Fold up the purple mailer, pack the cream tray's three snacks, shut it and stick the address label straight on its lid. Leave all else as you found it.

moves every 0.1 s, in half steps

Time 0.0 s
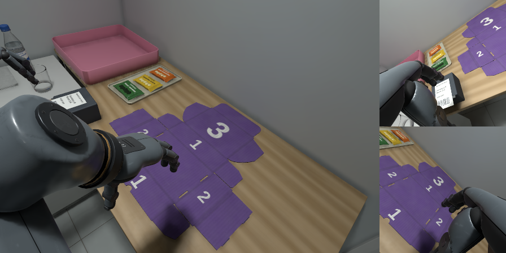C545 R485588305499600500562500578096t517487622i529606624m506607625r482607621e507584213 L398583359500600499439500421096t517513622i529394623m506393625r482393621e293550322

hold
R500496500 L500494500
R500482500e500484500 L500482500e500484500
R500466500e500466500 L500468500e500466500
R499454498e500456500 L500454500e500456500
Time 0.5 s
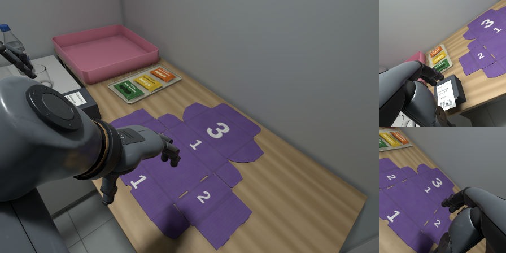C545 R485583305499600500562501578096t517487622i529606624m506607625r482607621e507580214 L398578359500600499439499421096t517513622i529394623m506393625r482393621e294546322

R499450498e500454504 L499450498e500456500
R500452500e499456503 L499452498e500458500
R500456500e500456500 L500456500e500456500
R500458500e500456500 L500458500e500456500
R500456500e500456500 L500456500e500456500
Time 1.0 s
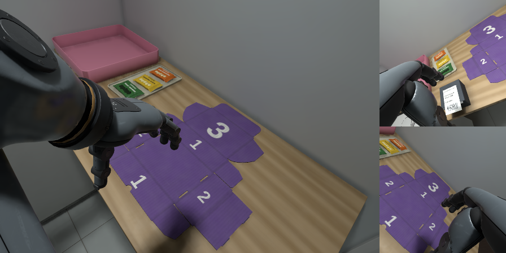C545 R485570305499600500562501578096t517487622i529606624m506607625r482607621e507567214 L398565359500600499439500421096t517513622i529394623m506393625r482393621e294534322

R500458500e500458500 L500458500e500458500
R500468500e500464496 L500468500e500460500
R500484500e499478494 L500484500e497474499
hold
hold
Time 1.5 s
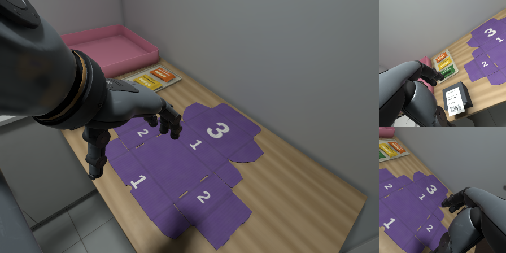C545 R485565305499600500562500578096t517487622i529606623m506607625r482607621e507560213 L398560359500600499439500421096t517513622i529394623m506393625r482393621e293526322

R500500500
hold
hold
B505500498
B518500492
B533500484
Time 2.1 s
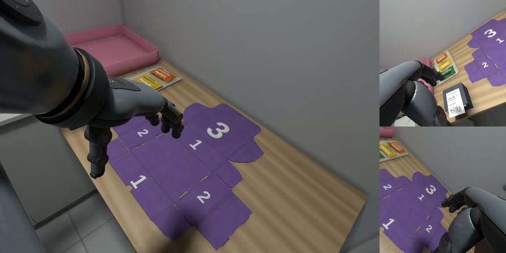C545 R486564305500600500563500578096t517487622i529606624m506607625r482607621e508560215 L400559360501600500438500422096t517513622i529394623m506393625r482393621e296526325

B546499478
B554499474
B557499474
B552499477
B544499480
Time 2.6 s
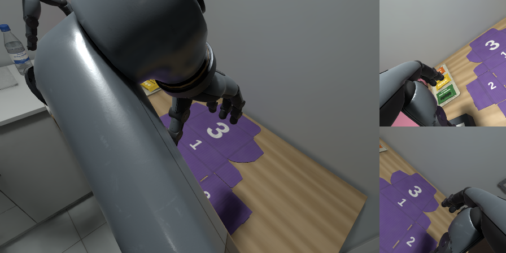C545 R510565317499600500569501573096t517487622i529606623m506607625r482607621e525560225 L428560379500600499432499427096t517513622i529394623m506393625r482393621e323526353

B532499486
B517500494
hold
hold
hold
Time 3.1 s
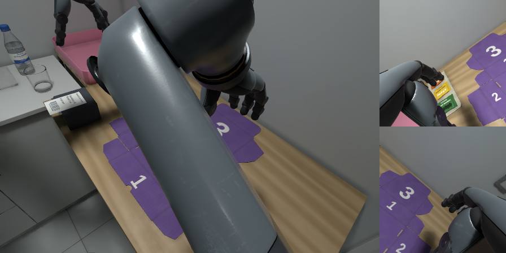C545 R520565321499600500571501570096t517487622i529606623m506607625r482607621e530560228 L440560386500600499429499429096t517513622i529394623m506393625r482393621e332526362

hold
hold
hold
hold
hold
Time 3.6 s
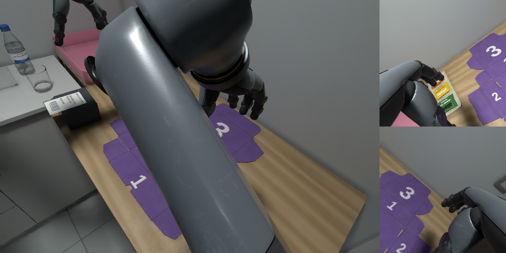C545 R520565321499600500571501570096t517487622i529606623m506607625r482607621e530560228 L440560386500600499429499429096t517513622i529394623m506393625r482393621e332526362

E498503
E487518
E472539
E463552
E468546
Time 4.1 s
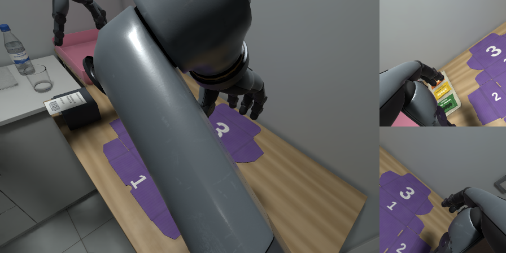C545 R520565321499600500571501570096t517487622i529606623m506607625r482607621e530560228 L440560386500600499429499429096t517513622i529394623m506393625r482393621e332526362

hold
hold
hold
hold
hold
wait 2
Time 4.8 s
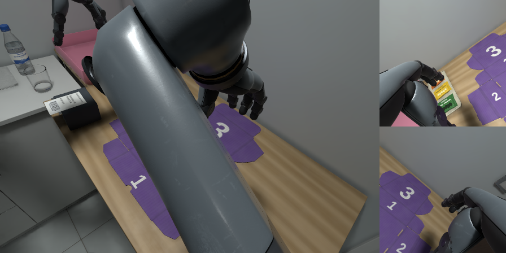C545 R520565321499600500571501570096t517487622i529606623m506607625r482607621e530560228 L440560385500600499429500429096t517513622i529394623m506393625r482393621e332526362

hold
hold
Le501508504
hold
Le501510507
hold
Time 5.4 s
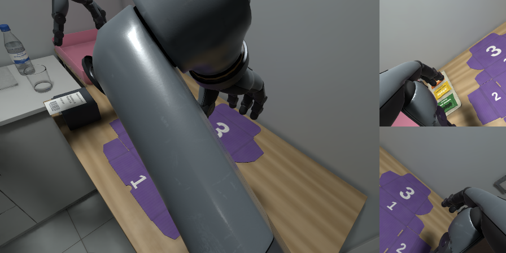C545 R520565321499600500571500570096t517487622i529606623m506607625r482607621e530560228 L440559386500600499429500429096t517513622i529394623m506393625r482393621e332528363

R500502500500498500500 L500500500500502500500e501514507
R504512496504488499500 L506514503501512496500
R511522492510476499500 L513526507501526490500
R514528489510470499500 L514534509500534489500
R514528486510468499500 L516534510500534489500
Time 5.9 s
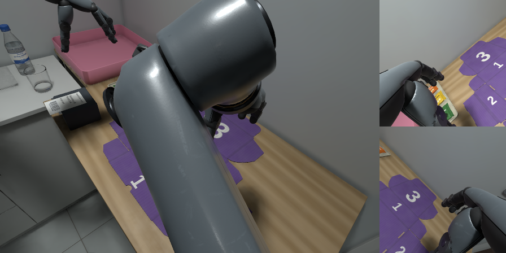C545 R522570319500600506557495582096t517487622i529606623m506607625r482607621e528564219 L443565387507600499417505445096t517513622i529394623m506393625r482393621e330535364

R514530489511468500500 L516534510501534490500
R516530490511470500500 L516534510500534489500
R516530490511470497500 L516534510500534489500
R514530489511470497500 L516534510500534489500
R514528489511470500500 L516532510501534487500
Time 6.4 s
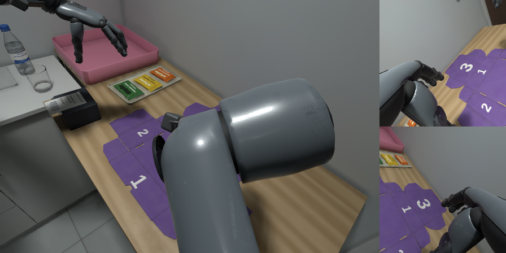C545 R526578317498599517531485594096t517487622i529606623m506607625r482607621e521572205 L448574390516599495405515474096t517513622i529394623m506393625r482393621e329541364

R514528489511468500500 L516534510501534487500
R516530490510468499500 L516534510500534489500
R516530490510470499500 L516532513501534490500
R514530492510470499500 L516534513503534489500
R514528492511470497500 L514534511501534487500
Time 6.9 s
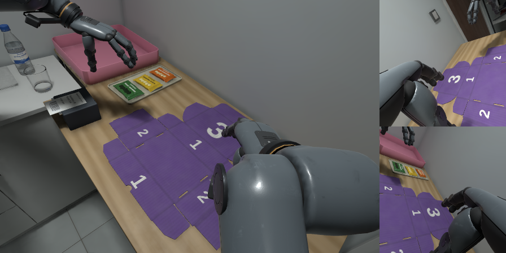C545 R530586314493596525502475597096t517487622i529606623m506607625r482607621e514579199 L452584392525596490404526506096t517513622i529394623m506393625r482393621e333548369

R516530490511468497500 L516534510500534489500
R516530490510468499500 L517534511501534490500
R517530489510468499500 L517534511501534490500
R517528489510470499500 L517534509500534489500e542552514
R516528490510470499500 L516534510500534489500
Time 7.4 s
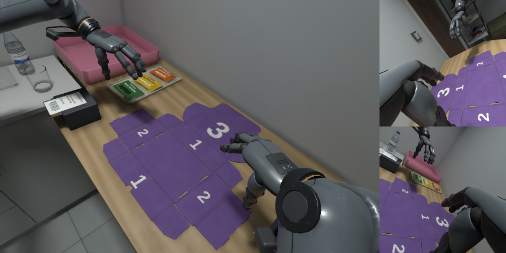C545 R534594312485593532474465590096t517487622i529606623m506607625r482607621e511585200 L457593395531593481414536536096t517513622i529394623m506393625r482393621e344566374

R516530490510468499500 L517534511501534490500
R516530490510468499500 L517534511501534490500
R516528490510470499500 L516532510501532490500
R509518494507480499500 L511520506501520493500
hold
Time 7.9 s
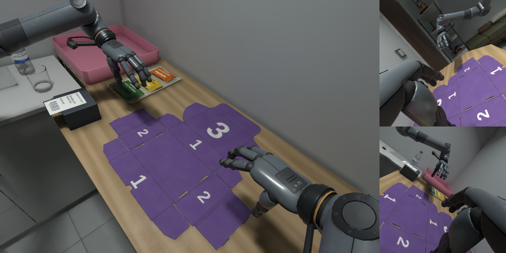C545 R537600310478591536453458577096t517487622i529606623m506607625r482607621e512590206 L461600397533591473430542557096t517513622i529394623m506393625r482393621e358576377

R499498499500500500500 L497500500
L496500499500500500500
hold
L501500501
hold
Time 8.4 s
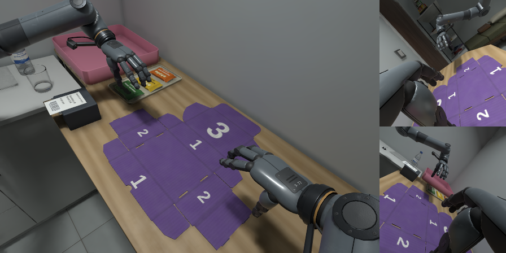C545 R537600310478591536453458578096t517487622i529606623m506607625r482607621e512590206 L461600397533591473430542557096t517513622i529394623m506393625r482393621e358576377

Lt503498501i500498499
Lt530479502i501494497m500493499r500498499
Lt555450492i503477487m500482496r499488495
Lt554423471i503469480m500467487r498481491
Lt519414455i503472478m500469484r497469480
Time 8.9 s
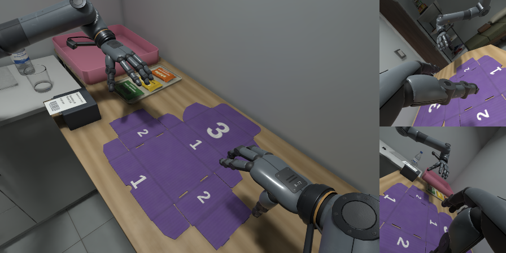C545 R537600310478591536453458578096t517487622i529606623m506607625r482607621e512590206 L461600397533591473430542557067t581450605i532369609m506365616r480377614e358576377

Lt486432461i502486487m500479487r498480487
Lm500487489r499490492
Lt491491495i500496496m500496496r499494494
Lt498504506i500503502m500521513r500502502
Lt493510513i499511509m500576518r505545520
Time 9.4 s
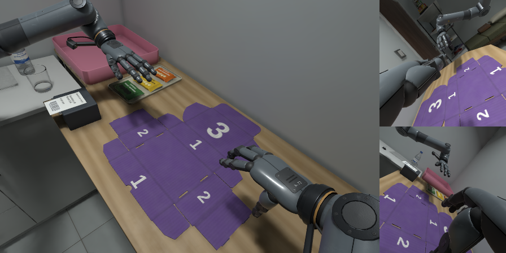C545 R537600310478591536453458578096t517487622i529606623m506607625r482607621e512590206 L461600397533591473430542557022t564404580i532364604m506365616r479362604e358576377

Lt483515516i498519514m500603480r508593502
Lt475515513i498521513m500578444r507592455
Lt480512506i498516509m500531447r503551440
Lt490505500m500504475
Lt497504500i500504502m500500493
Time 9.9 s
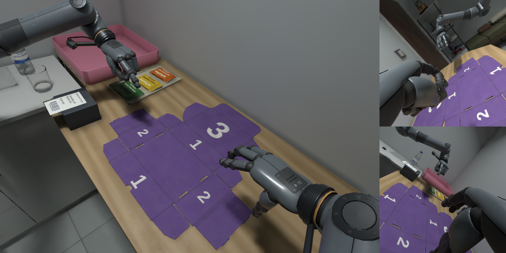C545 R537600310478591536453458578096t517487622i529606623m506607625r482607621e512590206 L461600397533591473430542557000t537420594i530389620m506460567r487463562e358576377

Lt498503501r500499496
Rt504502501i500502499 Lt498502501
Rt530521502i501506497m500507499r500502499 Lr500500499
Rt555551491i503523487m500517496r499512495
Rt554577471i503531480m500533487r498520491
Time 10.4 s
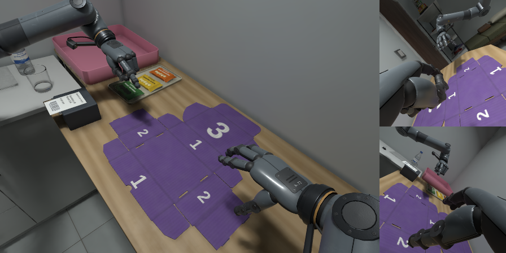C545 R537600310478591536453458578083t563521620i531619617m506620622r481615618e512590206 L461600397533591473430542557000t535423594i530390621m506460565r487462559e358576377

Rt519586455i503529478m500531484r497531480
Rt486567461i502514487m500521487r498520486
Rt476537479m500513489r499510491
Rt491509496i500502497m500504496r499506494
Rt495498506i500497502m500480513r500497502
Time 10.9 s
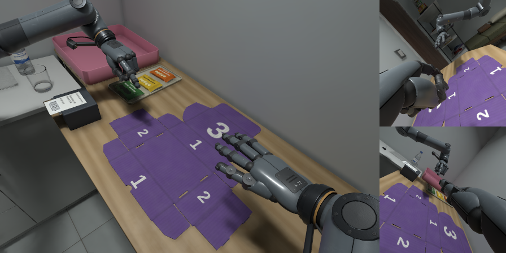C545 R537600310478591536453458578027t564599576i533637603m506649605r478642600e512590206 L461600397533591473430542557000t535423594i530390621m506460565r487463559e358576377

Rt492489513i499490508m500425518r505454520
Rt483485516i498483512m500397480r508407502
Rt476483512i498484510m500422444r507409456
Rt483489506i499489506m500468447r503449441
Rt490495500m500496475
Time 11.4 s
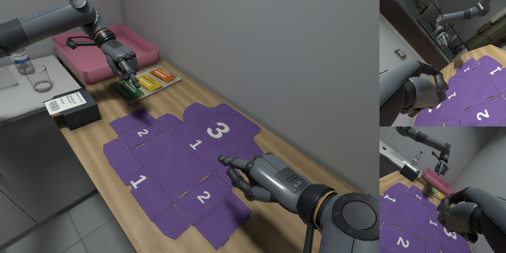C545 R537600310478591536453458578000t538580594i530611621m506540569r487537566e512590206 L461600397533591473430542557000t535423594i530390621m506460565r487463559e358576377

Rt496496502i500499500m500500493
Ri500501499r500501496
R494500520497500497500t499498501 L506514509504498504500
R483500562489502494500 L517542528511496514500
R476500595482504490500i500503498 L527564544517494523500
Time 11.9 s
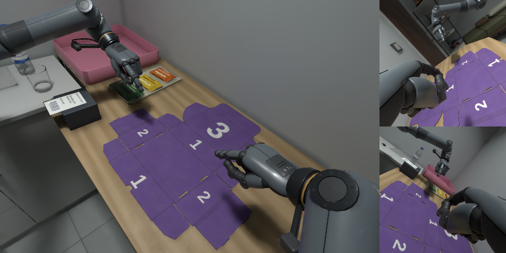C545 R534600318481593531453464580000t536577595i529607623m506540565r487538559e514589210 L463606401527594479426534558000t535423594i530390621m506460565r487463559e361576378

R473502606480504489500 L530574550518492527500
R473506603480504489500 L530574550520492526500
R476514595482504487500 L528570545520492526500
R477524588482504487500 L530570544520492526500
R480536582482504487500 L531570545521492524500
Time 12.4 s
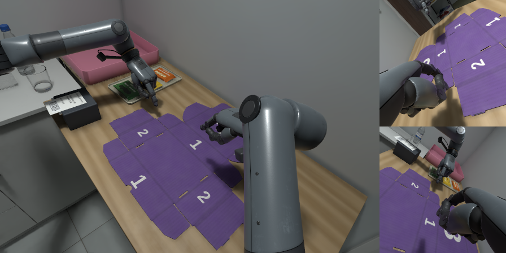C545 R528605344492599512452485587000t536577595i529607623m506540565r487538559e522584234 L470627415504600497417505555000t535423594i530390621m506460565r487463559e378577380

R483550576482504487500 L524558538517494520500
R486562568482504490500 L513530521510496510500
R488572554484504490500
R490584538487504490500
R493588524490502493500
